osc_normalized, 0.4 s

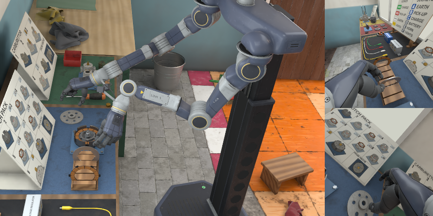R 660 -237 93, 39 -2 -92, 92 -4 40, 47, tips 15 4 124, 15 89 124, 6 44 74, -10 40 66, -21 39 60. L 605 99 133, 48 -16 -86, -17 -98 8, 13, tips 15 -33 124, 24 -61 125, 7 -61 126, -10 -41 66, -21 -39 59. Base. Camera 851 1349 1233, -30 -75 -59, -95 30 10

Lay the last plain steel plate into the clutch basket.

[0.000, 0.000, 0.000, 0.000, 0.000, 0.000, 0.01, 0.000, 0.000, 0.000, 0.000, 0.000, 0.000, 0.000, 0.000, 0.000, 0.000, 0.000, 0.000, 0.000, 0.000, 0.000, 0.038, 0.019, -0.036, 0.117, -0.003, -0.044, 0.73, 0.000, 0.000, 0.000, 0.000, 0.000, 0.000, 0.000, 0.000, 0.000, 0.000, 0.000, 0.000, 0.000, 0.000, 0.000, 0.000, 0.000, 0.000]
